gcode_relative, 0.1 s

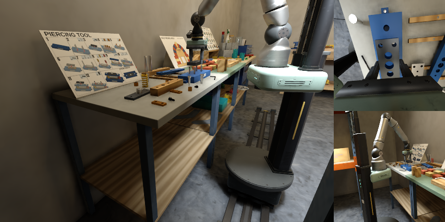R 445 -21 919, 0 -1 -100, 93 -36 1, 54. Base. Camera 421 1015 1020, 18 -91 -38, -98 -19 -3

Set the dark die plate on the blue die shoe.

G91 G1 X0.0 Y0.0 Z0.0 A0.0 B0.0 C0.0 S43.7
